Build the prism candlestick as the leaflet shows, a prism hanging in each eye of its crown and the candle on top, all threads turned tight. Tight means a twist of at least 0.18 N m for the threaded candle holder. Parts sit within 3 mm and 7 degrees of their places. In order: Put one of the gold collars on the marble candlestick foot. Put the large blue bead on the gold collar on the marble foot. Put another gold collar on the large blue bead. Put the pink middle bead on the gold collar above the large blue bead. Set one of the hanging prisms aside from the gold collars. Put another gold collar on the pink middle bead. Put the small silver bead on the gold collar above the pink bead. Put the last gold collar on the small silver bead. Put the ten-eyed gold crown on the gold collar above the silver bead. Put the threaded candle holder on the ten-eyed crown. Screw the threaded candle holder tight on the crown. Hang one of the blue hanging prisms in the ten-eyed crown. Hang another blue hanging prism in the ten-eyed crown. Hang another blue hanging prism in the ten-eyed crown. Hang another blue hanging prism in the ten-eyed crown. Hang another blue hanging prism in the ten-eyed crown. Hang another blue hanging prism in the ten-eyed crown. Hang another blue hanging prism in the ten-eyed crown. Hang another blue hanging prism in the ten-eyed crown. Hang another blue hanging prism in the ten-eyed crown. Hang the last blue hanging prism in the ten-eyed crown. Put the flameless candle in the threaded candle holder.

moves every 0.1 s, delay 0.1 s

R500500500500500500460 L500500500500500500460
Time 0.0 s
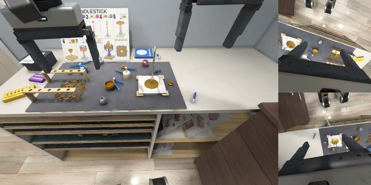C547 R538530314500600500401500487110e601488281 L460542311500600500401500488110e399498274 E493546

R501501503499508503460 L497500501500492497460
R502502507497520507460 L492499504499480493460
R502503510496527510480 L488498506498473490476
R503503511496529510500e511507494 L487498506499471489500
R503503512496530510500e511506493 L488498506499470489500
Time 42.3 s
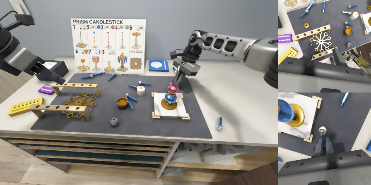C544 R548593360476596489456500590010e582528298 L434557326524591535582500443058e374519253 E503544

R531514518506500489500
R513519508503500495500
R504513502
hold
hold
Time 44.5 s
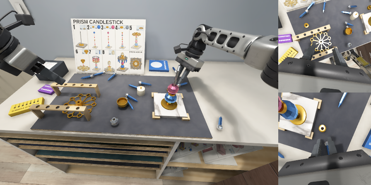C544 R547588360468594485456499590021e580530299 L434557326524591535582500442058e374519253 E503544

R487520492496500507500
R496516497
hold
hold
hold
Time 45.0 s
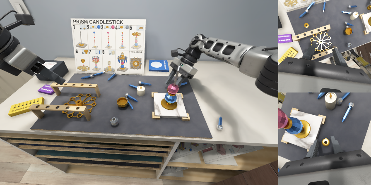C544 R539592356455587478456500590041e580534299 L434557326524591535582500443058e374519253 E503544

hold
R500508501
R500515501
R500514501
R500509500
R501505500
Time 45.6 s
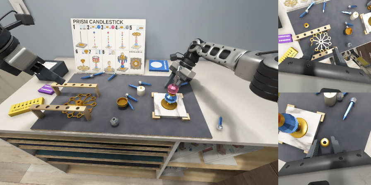C544 R539597356455587478456500590041e578537299 L434557326524591535582500443058e374519253 E503544

hold
R500501500
R499500500500500500478
R500500500
hold
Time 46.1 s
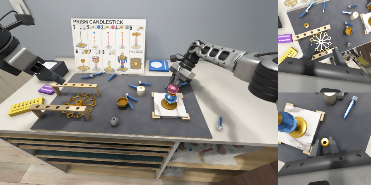C544 R539598356455587478456500590028e578537299 L434557326524591535582500442058e374519253 E503544

hold
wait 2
R500480499
R499460497
R498448492
R497444487
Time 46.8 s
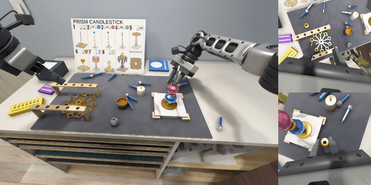C544 R539587355455587478456500590028e581533298 L434557326524591535582500442058e374519253 E503544

R497442485
R496442485
R495443482e510470491
R494445478e511471488
R494452473e513476487
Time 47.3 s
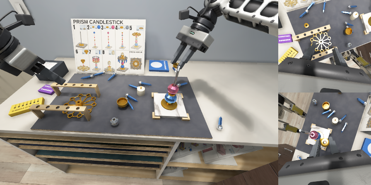C544 R537555346455587478456500590028e590517293 L434557326524591535582500442058e374519253 E503544

R493462469
R492484469
R493505474
R496509485
hold
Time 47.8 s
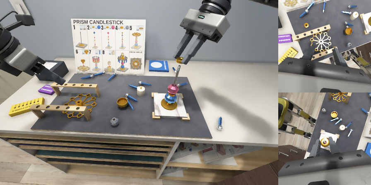C544 R533544331455587478456500590028e599509286 L434557326524591535582500442058e374519253 E503544

hold
hold
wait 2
R501503501
R501505502
R501507501
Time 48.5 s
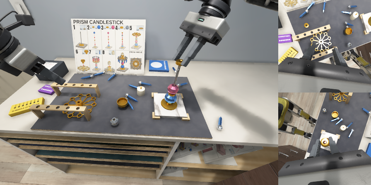C544 R533545331455587478456500590028e600510286 L434557326524591535582500443058e374519253 E503544

R500509500
R500512500
R500516500
R500524500
R500532501e504512500
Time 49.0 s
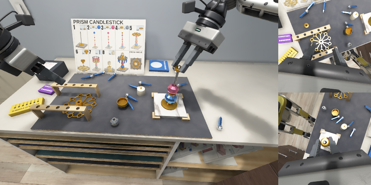C544 R533552331455587478456500590028e601513286 L434557326524591535582500442058e374519253 E503544

R501535501e503510500
R500533500e503511500
R500521500
R501509501500500500510
R500502501
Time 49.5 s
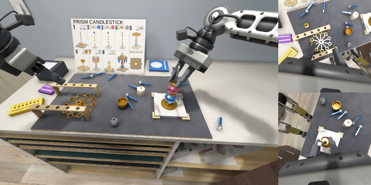C544 R533567331455587478456500590028e602519286 L434557326524591535582500443058e374519253 E503544

R500501500500500500500
hold
R500500500
hold
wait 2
R512493506
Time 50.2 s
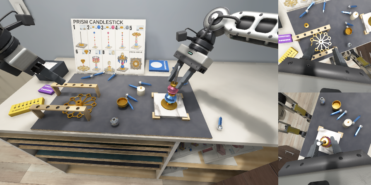C544 R533568331455587478456500590038e602519286 L434557326524591535582500442058e374519253 E503544

R524486511
R523480511
R512478506
R487479493
R463483480500500500507
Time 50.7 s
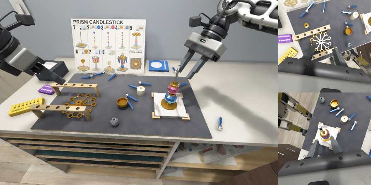C544 R542560335455587478456500590038e603517285 L434557326524591535582500443058e374519253 E503544

R452486474
R449491473e487488506
R449501475e483490509
R449511477
R450520480
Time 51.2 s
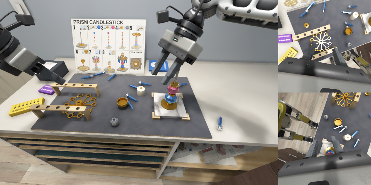C544 R514555321455587478456500590045e596511288 L434557326524591535582500443058e374519253 E503544

R451527482
R453532485
R455536488e468510515
R457539489
R460540491
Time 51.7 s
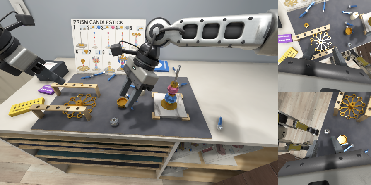C544 R487572312455587478456500590045e580515297 L434557326524591535582500443058e374519253 E503544

R471541494
R484539497
R494524500
R499508501
hold
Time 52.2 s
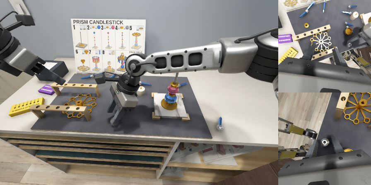C544 R476589310455586478456500590045e568524301 L434557326524591535582500443058e374519253 E503544

hold
R501513500
R502524499
R502521499
R501512499
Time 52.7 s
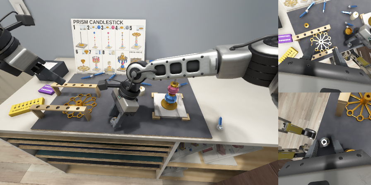C544 R477596309455586478456500590045e568528301 L434557326524591535582500443058e374519253 E503544

hold
R500502500
R500501500500500500479
R500500500
hold
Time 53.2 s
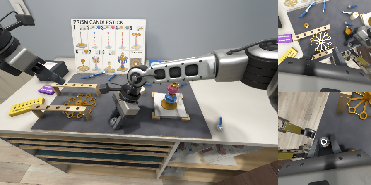C544 R477598309455587478456500590037e568530302 L434557326524591535582500443058e374519253 E503544

hold
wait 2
R500483501
R502466503500501500500e506479498
R514459507500504499500e516473495
R526458511500508500500e528474491
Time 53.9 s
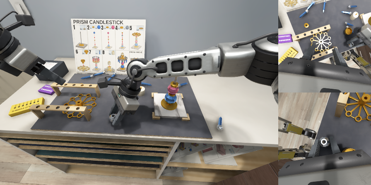C544 R477593310455586478456500590033e569525301 L434557326524591535582500443058e374519253 E503544

R532457512499510500500e534474487
R533458513499511500500
R533459513500510500500
R535461513500510500500
R538463515500510500500
